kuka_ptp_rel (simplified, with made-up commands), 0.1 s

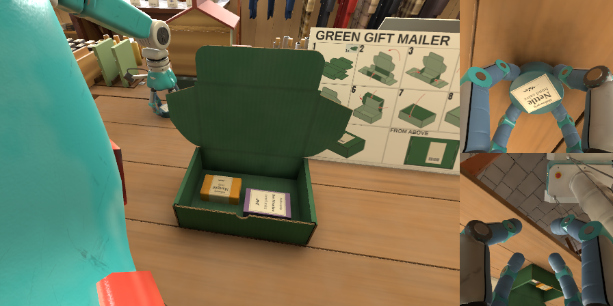R joints 49 65 -62 129 75 -75 -63, 329 -215 209, -1 20 -98, -71 69 15, 45, tips 0 -29 124, 29 0 123, 0 29 123, -29 0 123. L joints 19 67 -43 45 90 -59 -96, 319 695 22, -1 0 -100, -36 93 0, 49, tips 0 31 123, 31 0 123, 0 -32 123, -32 0 123. Torso joints 593. Base. Head 55 42. Camera 124 69 393, 42 61 -67, 82 -57 0

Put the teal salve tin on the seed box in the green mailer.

R: PTP_REL {A1 -0.03, A2 0.06, A3 0.01, A4 0.10, A5 -0.03, A6 0.02, A7 0.04}
R: GRIP(44.7)
L: PTP_REL {A1 -1.41, A2 3.46, A3 0.72, A4 5.38, A5 0.27, A6 -0.97, A7 2.79}
L: GRIP(34.5)
